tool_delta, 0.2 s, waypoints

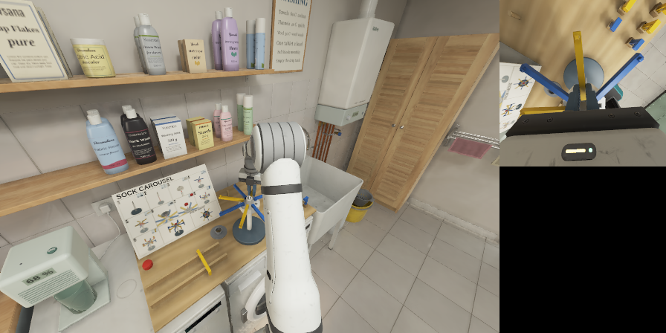R 10 548 654, 0 100 1, 97 0 -24, 11. Base. Camera 1658, 0 52 85, 100 0 0

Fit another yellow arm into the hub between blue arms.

R500500501500500500515 B500500500
